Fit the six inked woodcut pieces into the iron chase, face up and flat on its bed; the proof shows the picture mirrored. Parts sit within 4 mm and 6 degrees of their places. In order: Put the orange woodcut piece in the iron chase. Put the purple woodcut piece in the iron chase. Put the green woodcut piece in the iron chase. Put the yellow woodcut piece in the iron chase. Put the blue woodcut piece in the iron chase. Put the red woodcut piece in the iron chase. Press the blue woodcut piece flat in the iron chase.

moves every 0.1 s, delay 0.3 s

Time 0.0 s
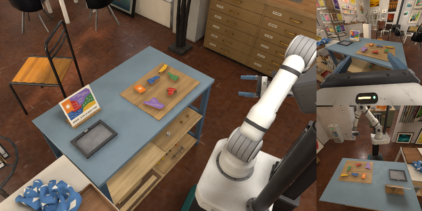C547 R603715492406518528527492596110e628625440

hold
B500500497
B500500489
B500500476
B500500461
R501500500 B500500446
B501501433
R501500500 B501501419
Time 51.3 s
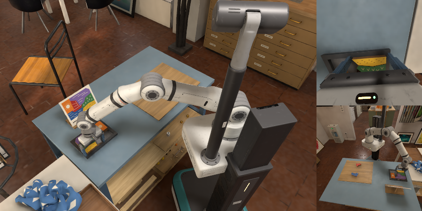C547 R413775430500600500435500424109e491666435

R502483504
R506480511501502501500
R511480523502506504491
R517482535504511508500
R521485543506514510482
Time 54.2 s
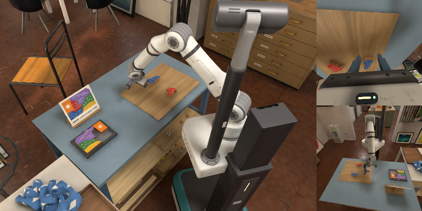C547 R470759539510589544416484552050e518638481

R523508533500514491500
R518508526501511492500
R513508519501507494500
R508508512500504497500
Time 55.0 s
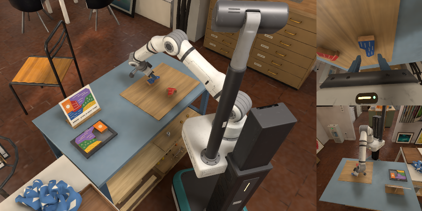C547 R487764564544583534438500579050e516656499

hold
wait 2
R504503503
R508507507
R509512508
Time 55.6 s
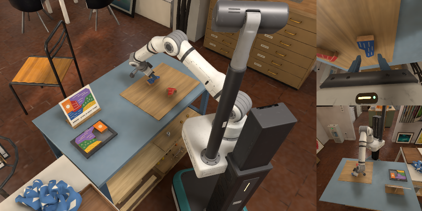C547 R487765565544583534439500579050e516656499

R506514506
R503514503
R502512501
R501508500
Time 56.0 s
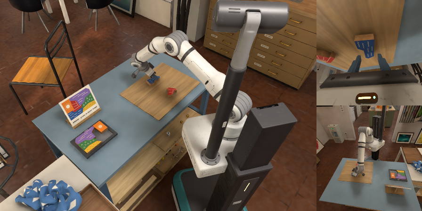C547 R490768567544583534439500579050e517658501

R500504500
hold
hold
hold
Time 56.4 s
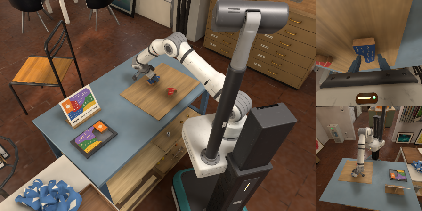C547 R491773568544583534439500579050e516661502

R500499500500500500474
hold
hold
hold
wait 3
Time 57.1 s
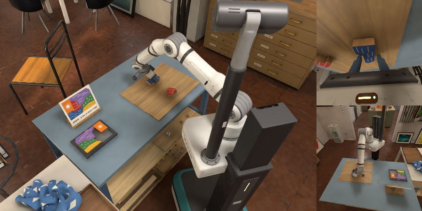C547 R491773568544583534439500579041e516661503

hold
R500494499
R499484499500500500490
R493472496500497499500
R484465490499492498500
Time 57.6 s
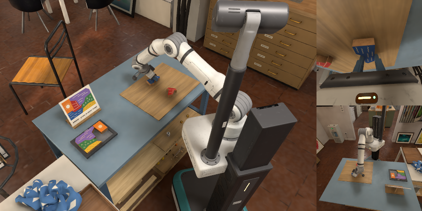C547 R491773568544583534439500579030e516661503

R474462482498485496500
R467461476496478494500
R463463471495471494500
R461466468493467494500
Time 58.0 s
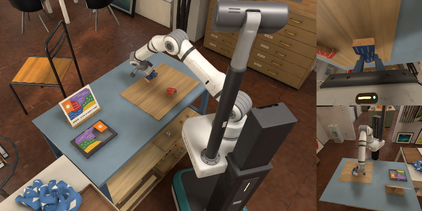C547 R486761565543583537433502574030e517655499

R461471465492466495500
R461475464492465496500
R463479463492465498500
R465482461491465499500
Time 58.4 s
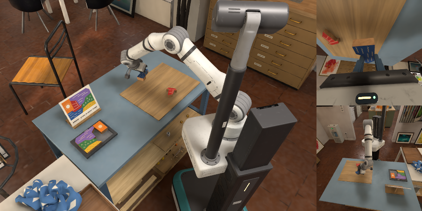C547 R471747553532583546409514539030e516645487

R466486460491465500500
R467490459491464501500
R469492458491464502500
R470494457491465503500
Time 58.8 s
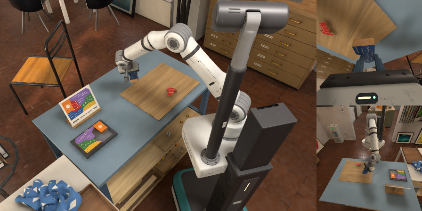C547 R456738537511588547402518489030e518635476

R471497456491465503500
R473500455491465504500
R475503454491464505500
R476505453492464506500
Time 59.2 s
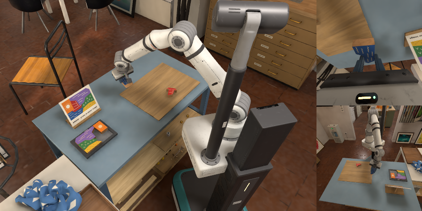C547 R444736519487593536420512441030e521629469

R478508451493464507500
R480511451494465507500
R482513451494465508500
R483516450495464508500
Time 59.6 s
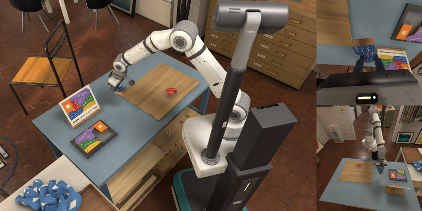C547 R434737500469594513460499409030e522627466

R485519449496464508500
R487522448497464509500
R489526447498465509500
R492531447500465509500
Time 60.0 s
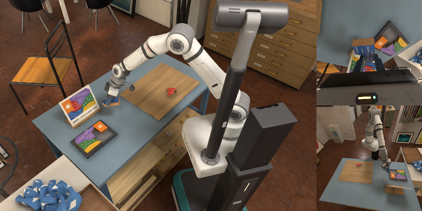C547 R427743479459590488510491401030e519629464

R494533451501468508500
R497532459501474507500
R499527470501481506500
R500521481501488504500
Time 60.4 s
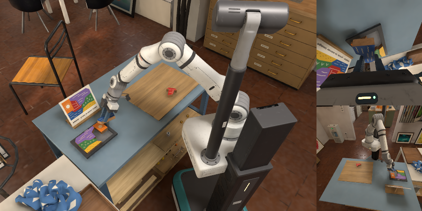C547 R423754457460585466557494418030e511636462

R501515489500494502500
R501509495
R501505498500499500500
hold
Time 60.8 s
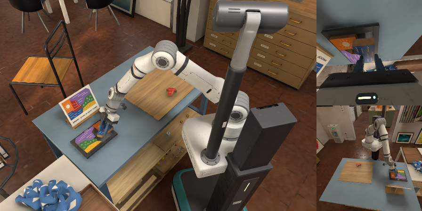C547 R423764446463583458575500434030e504645459

hold
hold
hold
hold
R500501500
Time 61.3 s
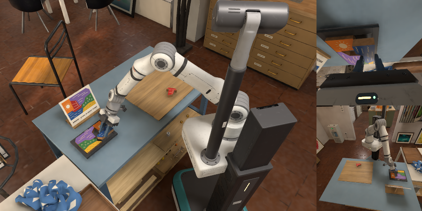C547 R423766445464583457576500435030e503646458

R500503500
R500506499
R499507499
R497507499
R495507499
R496507499
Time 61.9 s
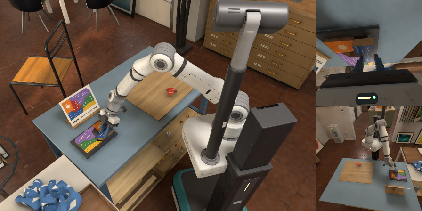C547 R423768445464583457576500435030e502647459

R499508500
R502507500
R503507500
R503505500
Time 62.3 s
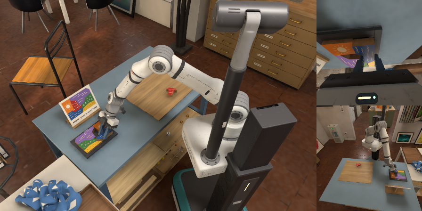C547 R421771445464583457576500435030e500650458

hold
R502501501
hold
hold
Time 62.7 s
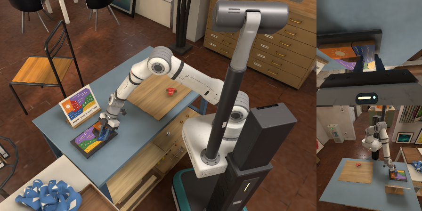C547 R422773445463583457576500435030e500652459

R502501501500500499512
hold
hold
hold
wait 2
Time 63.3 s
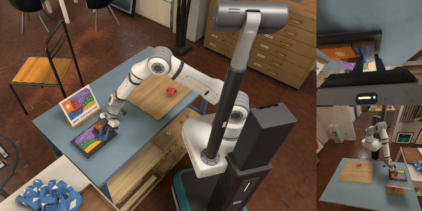C547 R422774445464583457576500435036e499652459

R500496500
R500489500
R503483503501501500500
R509479509501502501500
R518478519503505501510
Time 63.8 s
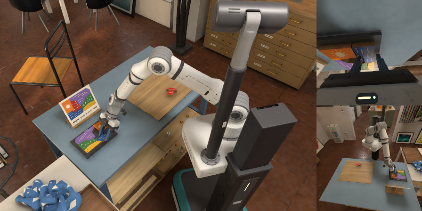C547 R422773445464583457576499435042e500651459

R529480531505508501500
R537484539507512501519
R540487543507514501500
R541490543507515500515
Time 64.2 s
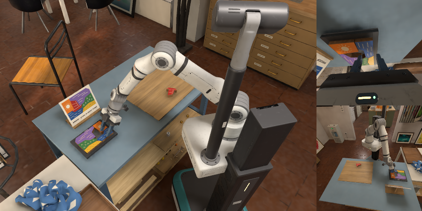C547 R426765449462583460574502433042e505644460

R542493543506515499500
R543495543505515497506
R543496544504515496500
R543496544503516496507
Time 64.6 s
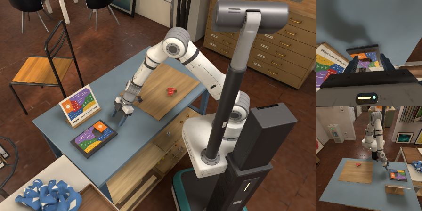C547 R441759466454586476560510421069e516631464

R544498543502516495500
R544499543501516493506
R544500543500516492500
R545500543499516491500
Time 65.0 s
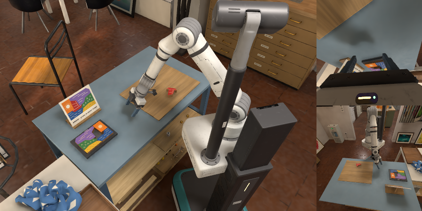C547 R459757484454588491542512410082e527624470

R546501542499516490500
R545502541498516489500
R544504540498515488500
R544506540497515487500
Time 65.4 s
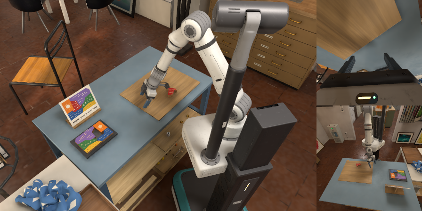C547 R477757502463593500522509403088e535621476

R545507539496515486500
R543508537496514486500
R538509533497512487500
R531511527497510489500
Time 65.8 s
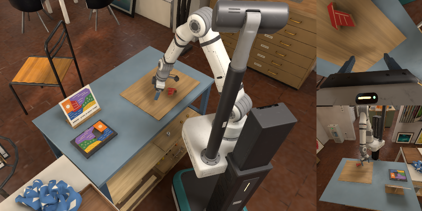C547 R494758518478598503502504400088e542621483

R521511519498507492500
R513510512499504495500
R506507506
R502505502
